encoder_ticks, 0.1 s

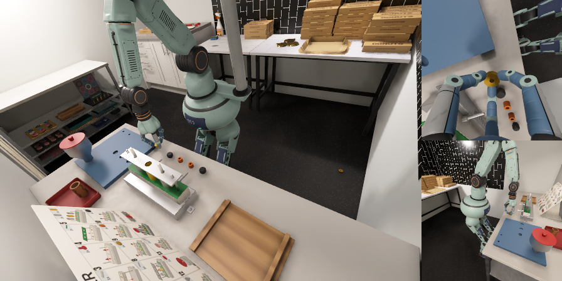R joints 2 20 138 -1 14 -130, 306 -14 852, 0 -1 -100, -63 78 -1, 23, tips 0 -19 146, 17 10 146, -16 10 146. Torso joints 271. Base. Camera 633 653 1397, -54 -53 -65, -58 79 -17
2071,2274,3613,2033,2212,572,23,0,-19,146,17,10,146,-16,10,146,271,0,0,2048

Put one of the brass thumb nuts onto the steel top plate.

2071,2187,3608,2039,2305,566,8,0,-4,139,-1,0,135,4,-2,134,271,0,0,2048
